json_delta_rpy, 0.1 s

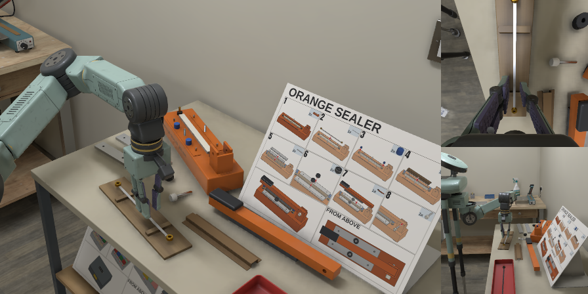R 502 -249 897, 0 0 -100, 98 -18 0, 20. Base. Camera -86 -970 1630, 63 56 -53, 68 -73 3

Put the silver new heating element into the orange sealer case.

{"arm": {"position": {"x": 0.0, "y": 0.0, "z": -6.9}}}
